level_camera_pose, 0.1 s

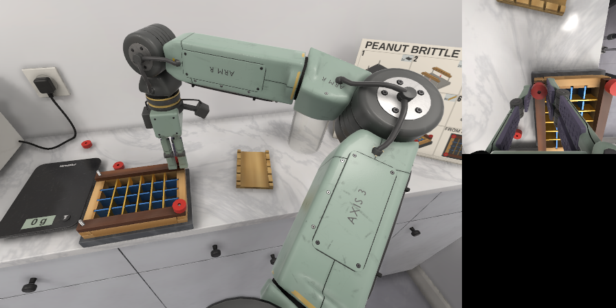R -130 364 382, 0 100 0, 14 0 -99, 25. Base. Head 9 43. Camera 449, 0 68 73, 100 0 0
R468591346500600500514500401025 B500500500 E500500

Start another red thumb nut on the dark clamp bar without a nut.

R467591346500600500514500401040
